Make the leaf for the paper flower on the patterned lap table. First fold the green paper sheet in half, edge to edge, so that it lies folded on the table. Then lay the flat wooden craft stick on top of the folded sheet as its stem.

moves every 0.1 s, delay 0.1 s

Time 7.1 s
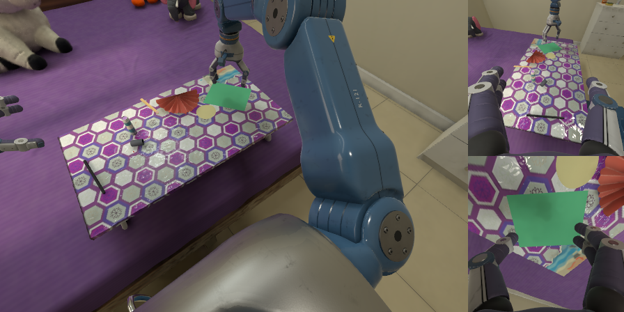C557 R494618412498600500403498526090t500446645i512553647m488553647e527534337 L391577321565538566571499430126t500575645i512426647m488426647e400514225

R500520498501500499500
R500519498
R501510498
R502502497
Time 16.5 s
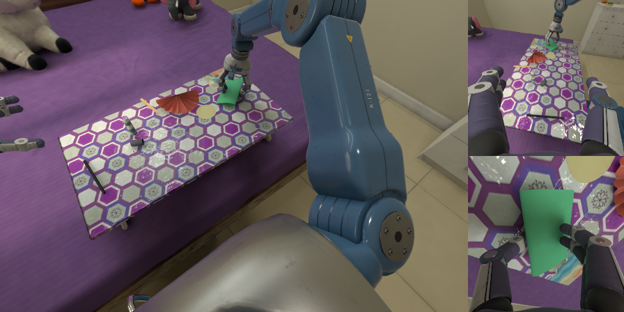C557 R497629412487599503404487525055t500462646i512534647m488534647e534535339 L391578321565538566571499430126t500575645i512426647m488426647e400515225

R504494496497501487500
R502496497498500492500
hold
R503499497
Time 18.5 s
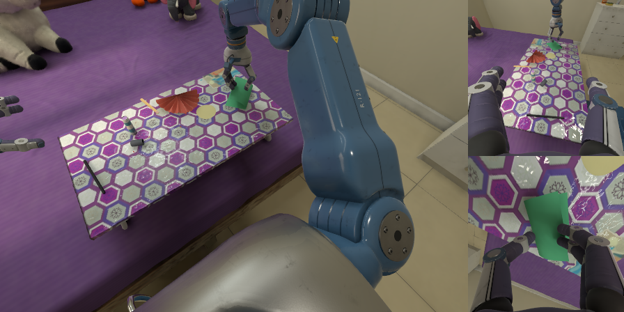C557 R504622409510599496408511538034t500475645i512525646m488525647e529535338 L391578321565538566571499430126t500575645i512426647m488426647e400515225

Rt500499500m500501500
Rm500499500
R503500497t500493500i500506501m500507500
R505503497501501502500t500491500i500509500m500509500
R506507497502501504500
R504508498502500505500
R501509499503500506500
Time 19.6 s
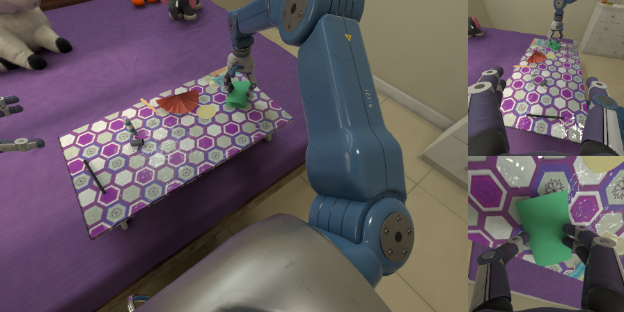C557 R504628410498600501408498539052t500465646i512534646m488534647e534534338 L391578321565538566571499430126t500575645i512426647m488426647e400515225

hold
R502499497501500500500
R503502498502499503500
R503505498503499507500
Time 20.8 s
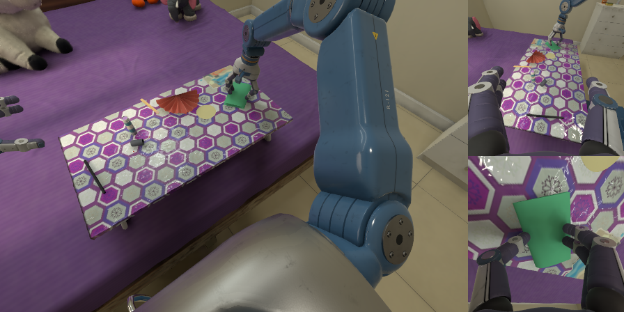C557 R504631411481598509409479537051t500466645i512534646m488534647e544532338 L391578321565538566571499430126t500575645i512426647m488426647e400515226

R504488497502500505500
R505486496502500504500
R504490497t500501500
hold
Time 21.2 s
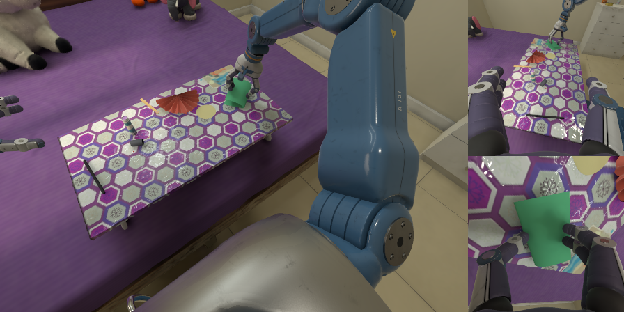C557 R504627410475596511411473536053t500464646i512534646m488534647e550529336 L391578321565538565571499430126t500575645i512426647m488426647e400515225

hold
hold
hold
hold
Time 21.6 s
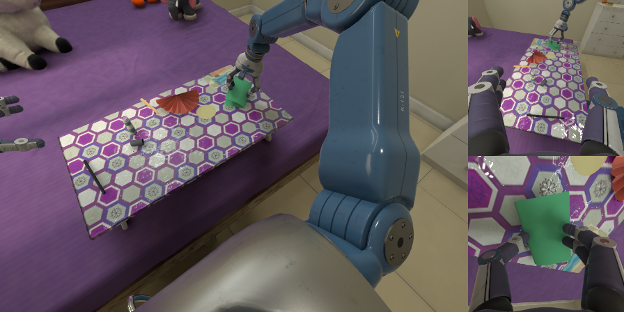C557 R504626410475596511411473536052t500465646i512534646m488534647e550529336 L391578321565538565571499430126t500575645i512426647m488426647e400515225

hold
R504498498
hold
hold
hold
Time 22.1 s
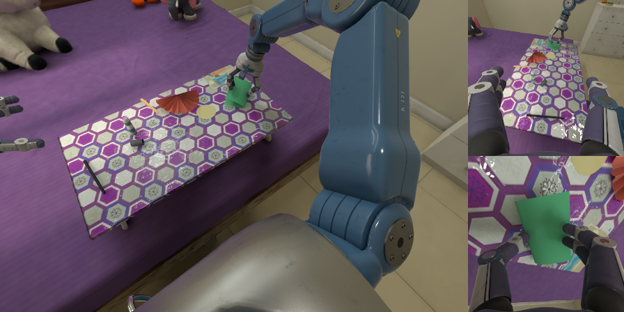C557 R505626410475596511411473536052t500465646i512534646m488534647e550529336 L391578321565538566571499430126t500575645i512426647m488426647e400515225

R507491497498499493500
R512483496495497487500
R513480495494495484500
R514482495495495484500
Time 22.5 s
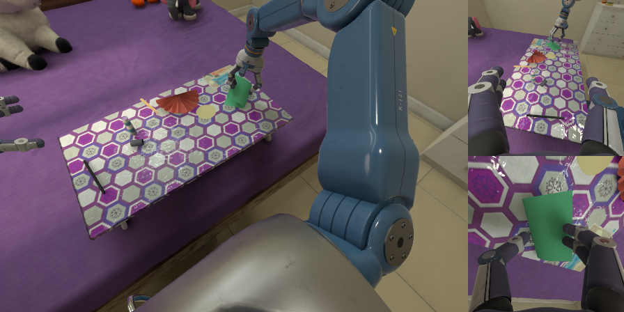C557 R507623410484598507408483534052t500465646i512534646m488534647e547528336 L391578321565538566571499430126t500575645i512426647m488426647e400515225

R518484495495496484500
R519486494495496485500
R513491495496498490500
hold
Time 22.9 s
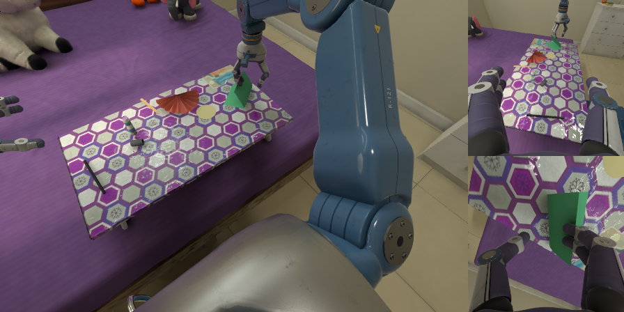C557 R514616408507600498404507527052t500465646i512534646m488534647e540528336 L391578321565538566571499430126t500575645i512426647m488426647e400515225

hold
R503499498
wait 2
R502499498
hold
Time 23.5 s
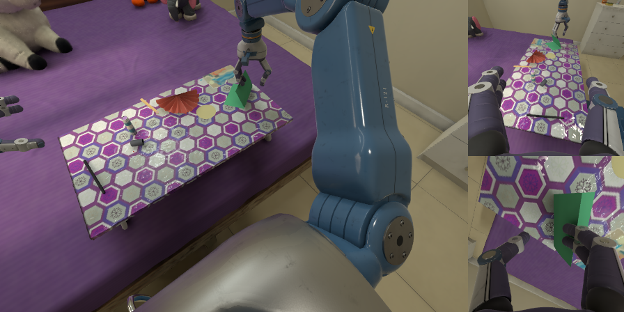C557 R515616408510599497404510527052t500465646i512534646m488534647e539528336 L391578321565538566571499430126t500575645i512426647m488426647e400515225

hold
R510506496
R518514495501501500500
R520521495
R516524495
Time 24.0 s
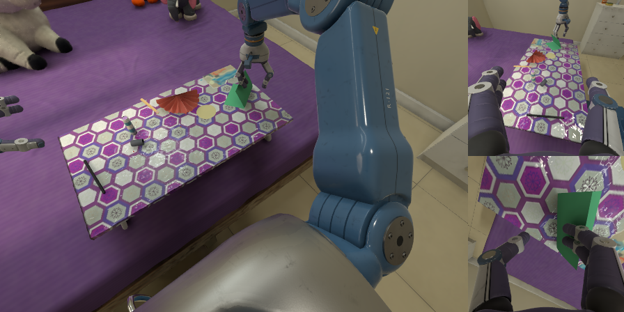C557 R518619408510599497404510528052t500465646i512534646m488534647e542529336 L391578321565538566571499430126t500575645i512426647m488426647e400515225

R507521497
R500516498
R497512499
R497509499
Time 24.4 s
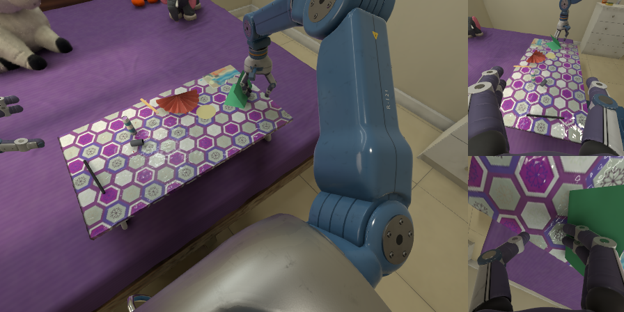C557 R521628407510599497404510528052t500465646i512534646m488534647e543532338 L391578321565538566571499430126t500575645i512426647m488426647e400515225

R498507499
R499505498
R501503497
R503502497
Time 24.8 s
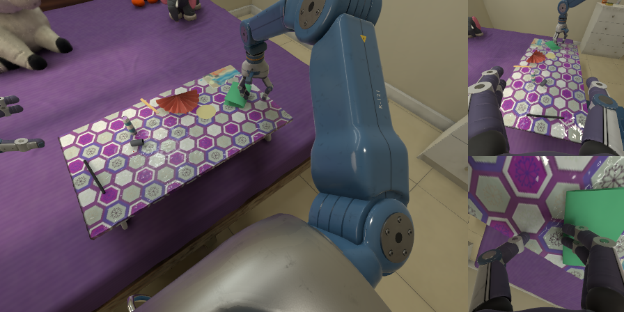C557 R519632408510600498404510528051t500465646i512533646m488533646e541534340 L391578321565538566571499430126t500575645i512426647m488426647e400515225

R504498497i500502501
R505493497i500503501m500503501
R507487497
R509484496i500501500m500501500
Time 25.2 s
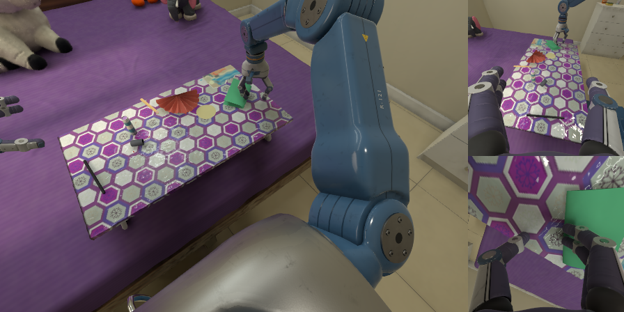C557 R519631408509600498404510528052t500465646i512534647m488534647e541534339 L391578321565538565571499430126t500575645i512426647m488426647e400515225

R507488495i500499500
Ri500499500m500499500
R503499498
hold
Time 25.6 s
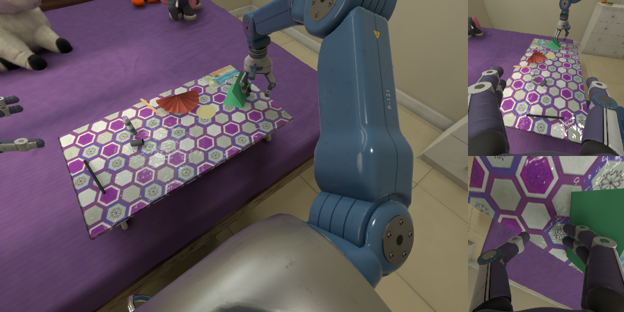C557 R521627407510600498404510528053t500465646i512534647m488535647e544531338 L391578321565538566571499430126t500575645i512426647m488426647e400515225

R503498501
R506498517500501499500
R508499531499501499500
R504505526
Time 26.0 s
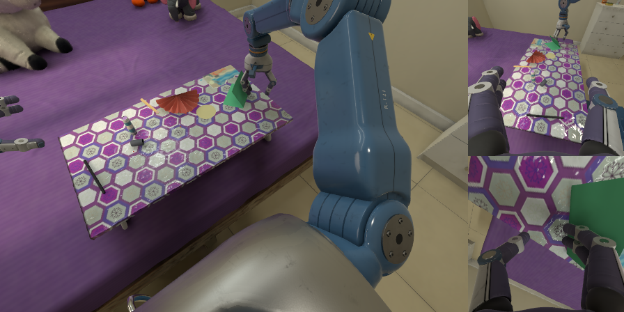C557 R522627411510599497405510528052t500465646i512534647m488534647e542534340 L391577321565538566571499430126t500575645i512426647m488426647e400515226

R500509513
R500508502
R501507497
R502506495
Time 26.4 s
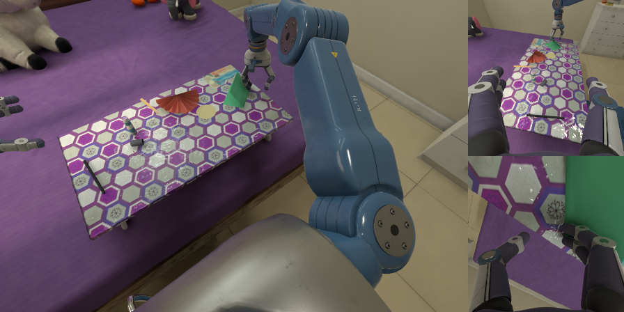C557 R521630420510599496405511528052t500465646i512534647m488534647e536547344 L391578321565538566571499430126t500575645i512426647m488426647e400514225

R503505495
hold
Rm500501500
R505497495i500501500
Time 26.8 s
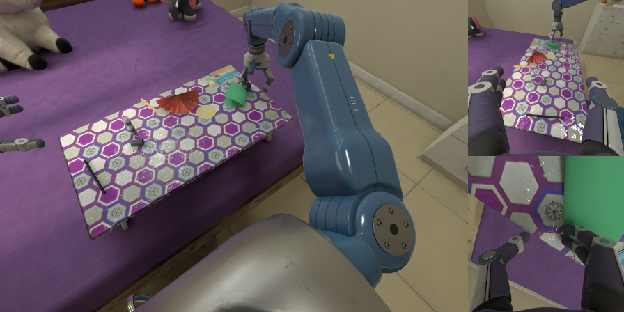C557 R521632420510599497405510528051t500465646i512533646m488533647e535548344 L391578321565538566571499430126t500575645i512426647m488426647e400515226

R505492494m500502500
R505488490m500501500
R505486484
R502489476
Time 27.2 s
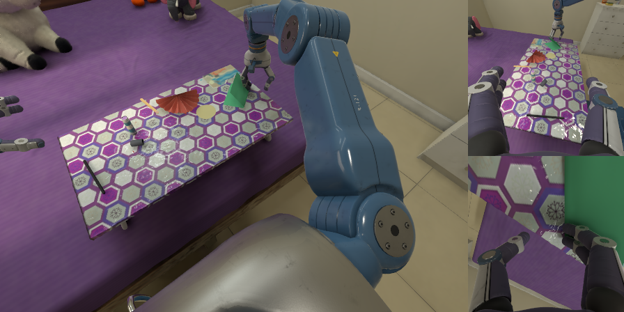C557 R522629419510599497405511528052t500465646i512534647m488534646e537545343 L391578321565538565571499430126t500575645i512426647m488426647e400514225

R497495470
R494502475
R494507486500500500500
R496510493
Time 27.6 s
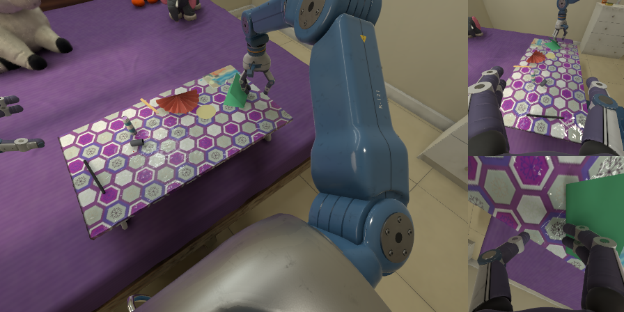C557 R520628410510599497405511528052t500465646i512534647m488534646e541534339 L391578321565538565571499430126t500575645i512426647m488426647e400515225

R500509496
R502506497
R502504497
hold
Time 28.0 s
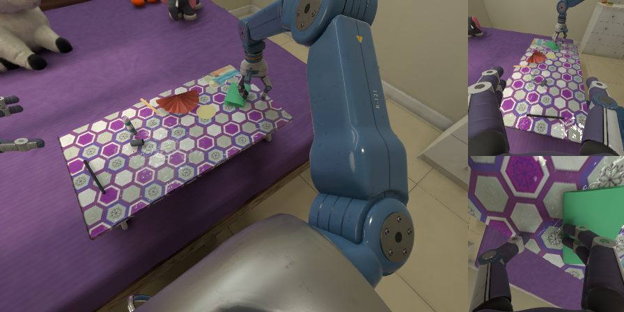C557 R518632408510599497405510528052t500465646i512534646m488534646e539535339 L391578321565538566571499430126t500575645i512426647m488426647e400515225

hold
R503497498
R504492496i500501501m500501501
R505487492500500499500
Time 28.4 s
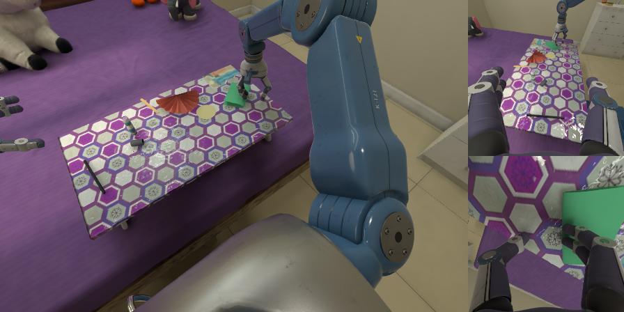C557 R518632408510599497405510528052t500465646i512534646m488534646e540535340 L391578321565538566571499430126t500575645i512426647m488426647e400515225

R505486486
R500490478
R495496472
R493502477
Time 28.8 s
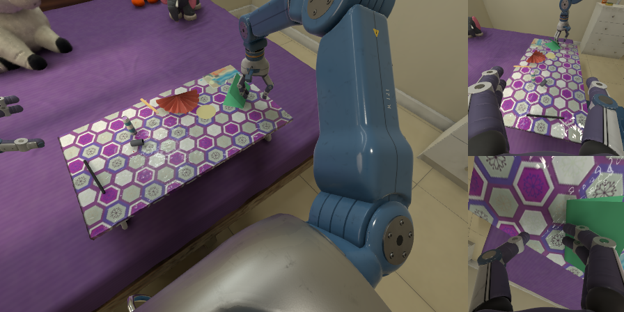C557 R518627403510599497404511528052t500465646i512534647m488534647e543529337 L391578321565538565571499430126t500575645i512426647m488426647e400515225

R494507485
R496510493
R500510497
R502507498
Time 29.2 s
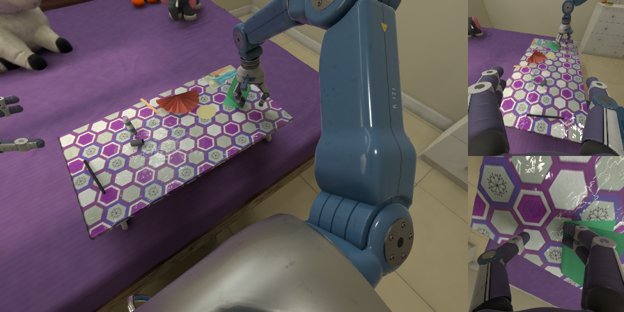C557 R514630397511599497405511528052t500465646i512534647m488534647e542527335 L391578321565538566571499430126t500575645i512426647m488426647e400515225

R502504498
hold
hold
R504498498i500501500m500501500
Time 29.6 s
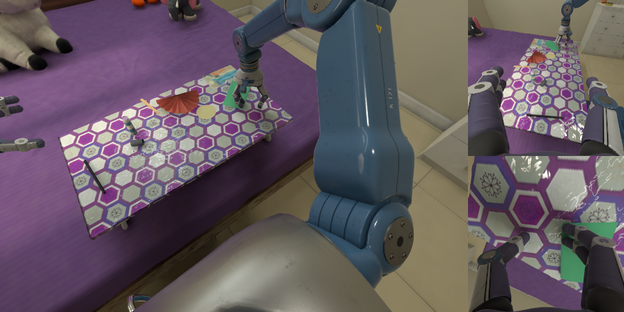C557 R514632397510599498404510528051t500465646i512533647m488533647e541528336 L391578321565538566571499430126t500575645i512426647m488426647e400515226

R505492497
R506486497
R508481497
R508474501
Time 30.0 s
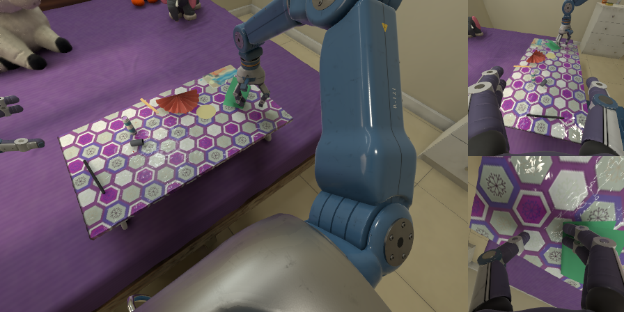C557 R515629396510599497404511528052t500465646i512534647m488534647e543526334 L391578321565538565571499430126t500575645i512426647m488426647e400515225

R506469507
R506469511
R506474511
R505484507
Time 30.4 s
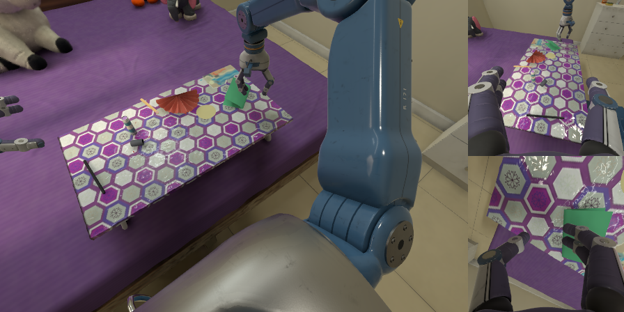C557 R517617400510599497404511528052t500465646i512534647m488534647e545523332 L391578321565538566571499430126t500575645i512426647m488426647e400515225

hold
hold
hold
hold
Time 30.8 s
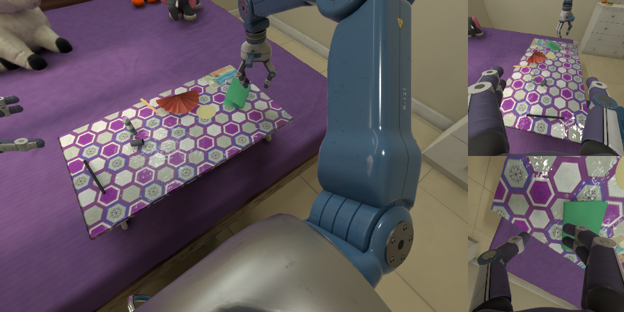C557 R518613402510599497404511528052t500465646i512534647m488534647e545523332 L391578321565538566571499430126t500575645i512426647m488426647e400515225

Rt500494502i500506502m500506502
Rt500482503i500519503m500519503
Rt500471502i500531502m500531502
Rt500467498i500532498m500532498
Rt500477497i500523497m500523497
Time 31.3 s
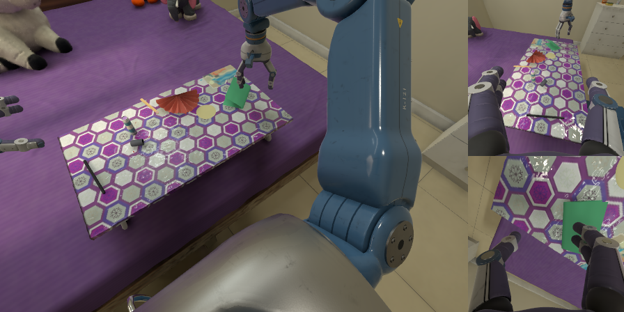C557 R518613402510599497404511528096t500444649i512557650m488557650e545523332 L391578321565538566571499430126t500575645i512426647m488426647e400515225

Rt500487497i500512497m500512497
hold
Rt500497499
R501497498501501501500t500504500i500495500m500495500
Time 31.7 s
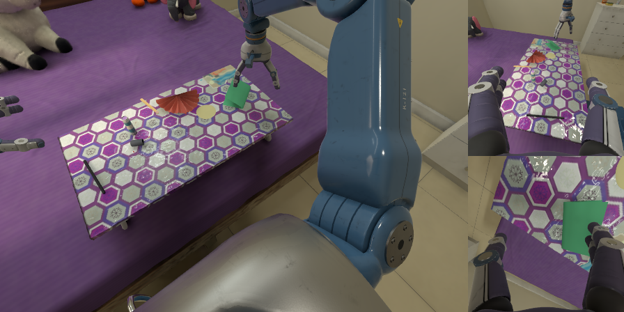C557 R518613402510599497404511528126t500426646i512573647m488573647e545523332 L391578321565538566571499430126t500575645i512426647m488426647e400515225

R492485497503504505500t500512500i500488500m500488500
R481474497506508509500
R469475497506508510500t500510499i500490499m500490499
R460481497506507509500t500507499i500489499m500490499
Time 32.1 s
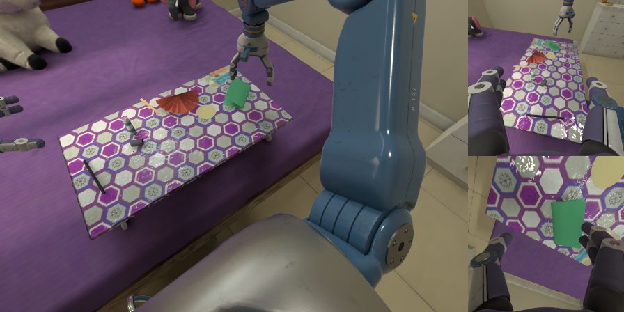C557 R511606402501600503406500535108t500437646i512562647m488562647e546519330 L391578321565538565571499430126t500575645i512426647m488426647e400515225

R456488498505506508500t500506500i500489500m500489500
R455493498504506507500t500505500i500488500m500488500
R454495498504506507500t500506500i500494500m500494500
R454497498504505507500t500507500i500495500m500495500
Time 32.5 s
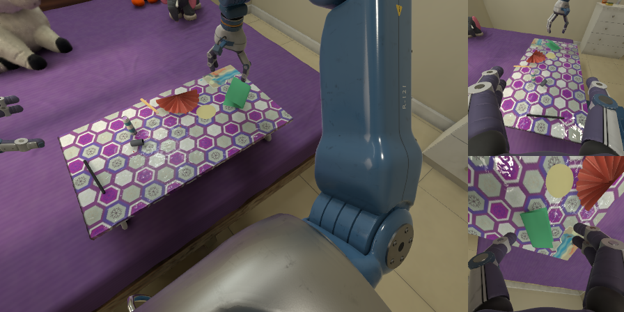C557 R491602402491599510411488543088t500444646i512549647m488549647e537516326 L391578321565538566571499430126t500575645i512426647m488426647e400515225

R453498498504504507500t500508500i500497500m500497500
R454501498503504506500t500501500i500496500m500496500
R454502498503504506500t500512500i500486499m500486499
R453503498504504507500t500503500i500499500m500499500
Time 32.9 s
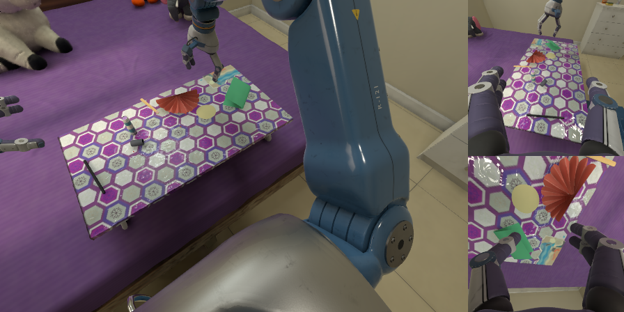C557 R469601402483597516415478548078t500450646i512545646m488545647e523517324 L391578321565538566571499430126t500575645i512426647m488426647e400514225

R453504497504504507500t500504500i500498500m500498500
R455505497503504506500t500498500i500506501m500506501
R455507498503504506500i500504500m500504500
R454509497504505507500m500503500
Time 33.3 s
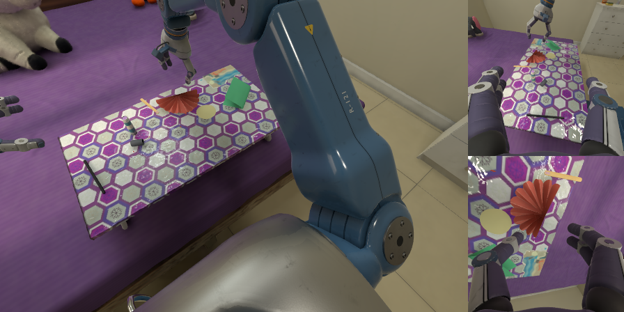C557 R448603402476595522421468552071t500455646i512543647m488543647e510522322 L391578321565538566571499430126t500575645i512426647m488426647e400515225

R456510497504505507500
R456512496504505507500
R458515496505505508500
R461519496506506509500
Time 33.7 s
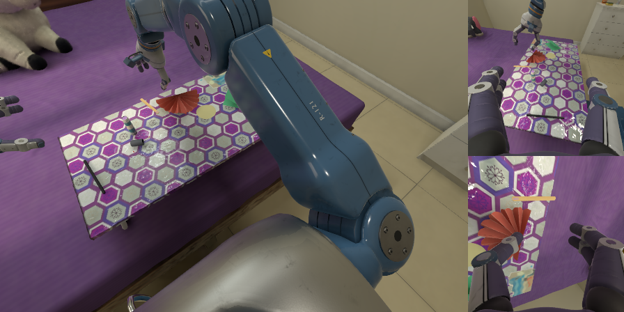C557 R427608402470591529429458556074t500454646i512545646m488545647e498531321 L391578321565538566571499430126t500575645i512426647m488426647e400514225

R470521497506506509500
R481522497505505509500
R489517496504504507500
R495511496503503505500
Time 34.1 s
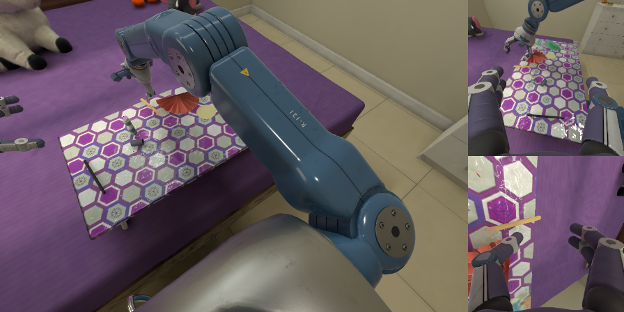C557 R415618402462584539440446558074t500454646i512545646m488545647e491540320 L391578321565538566571499430126t500575645i512426647m488426647e400514225

R498505496
R501501497
hold
hold
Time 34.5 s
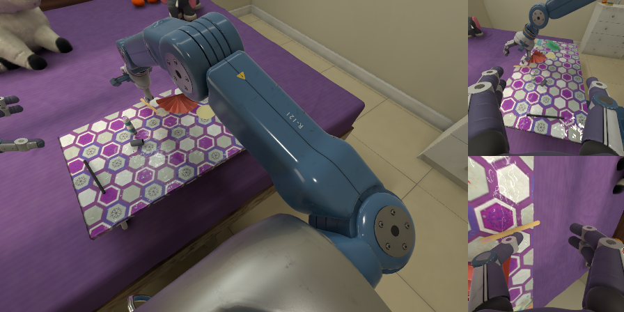C557 R413620402460582541442443559074t500454646i512545646m488545647e490541319 L391578321565538566571499430126t500575645i512426647m488426647e400515225

hold
R502501496
R501503496
R500504497
R500504497
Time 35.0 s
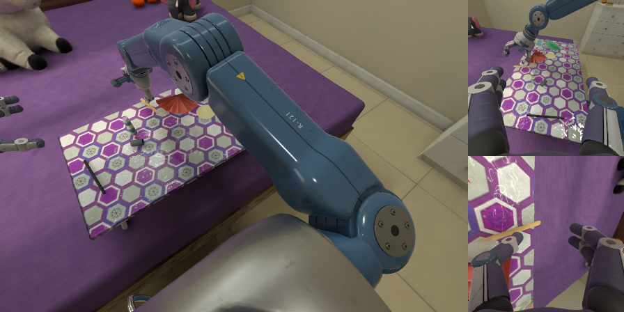C557 R413621402460582541442443558074t500454646i512545646m488545647e489542319 L391578321565538566571499430126t500575645i512426647m488426647e400515225

R501504496
R502505496
R502504496
R502503497
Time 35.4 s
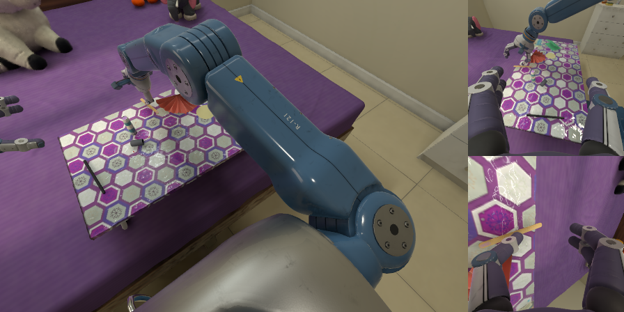C557 R412623402460582541442443558074t500454646i512545646m488545647e489544320 L391578321565538566571499430126t500575645i512426647m488426647e400515225

R502503497
R503503496
R503502496
R502502496
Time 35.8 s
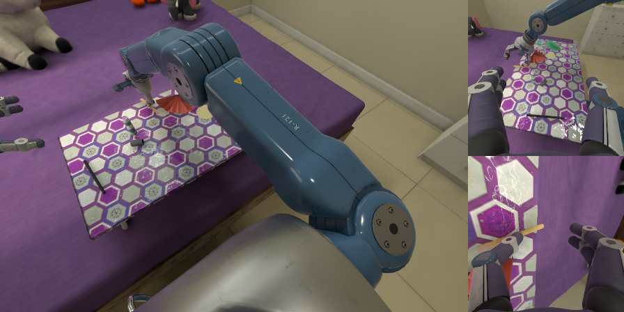C557 R412625402460582541442443558074t500454646i512545646m488545647e489545320 L391578321565538566571499430126t500575645i512426647m488426647e400515225

R502498496 L502499498
hold
hold
hold
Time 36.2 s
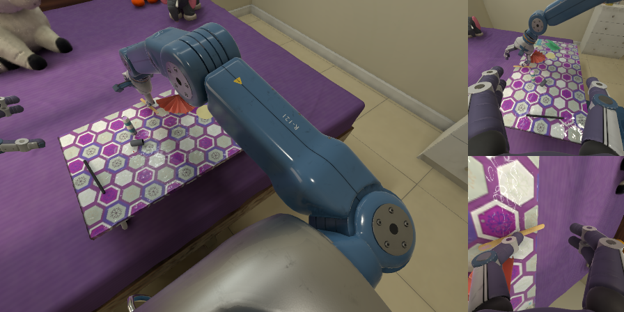C557 R412625402460582541442443559074t500454646i512545646m488545647e489545320 L391578321565538566571499430126t500575645i512426647m488426647e400514225

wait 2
R502500497
R502502497
R504504493498500499500
R507505487495500496500
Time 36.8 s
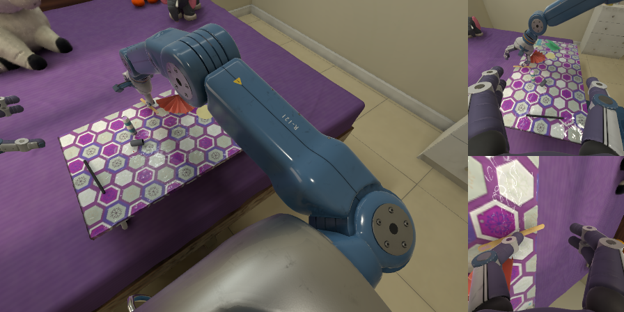C557 R412626402460582541442443558073t500455646i512545646m488545647e489545320 L391578321565538566571499430126t500575645i512426647m488426647e400514225

R510505481493500493500t500497500 L500500499
R513506477491500491500t500495500
R514506474489500490500t500494500
R515506473489500489500t500492500
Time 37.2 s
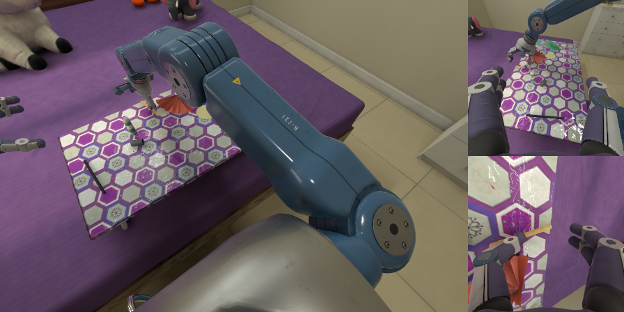C557 R415627396468589533438454564070t500458645i512545646m488545647e488544319 L391578321565538566571499430126t500575645i512426647m488426647e400514225

R514505474490500490500t500492500
R513504477491500492500t500492500
R510503483493500494500t500493500
hold
